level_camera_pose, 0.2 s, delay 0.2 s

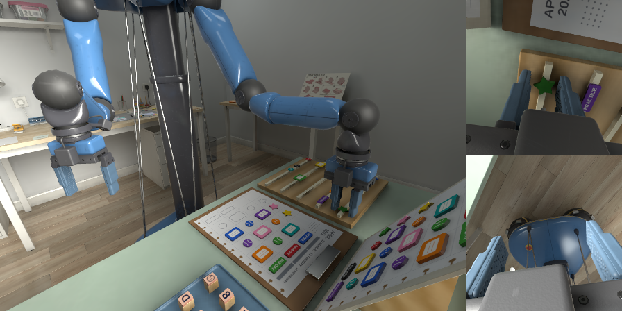R -346 246 452, 0 100 0, -100 0 5, 94. L 254 331 453, 0 100 0, -68 0 74, 31. Base. Camera 362, -2 37 93, 100 5 0
R414561363500600500400500505094 L563583363500600500432500574031 B500500500

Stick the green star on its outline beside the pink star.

L563582363500600500432501574000
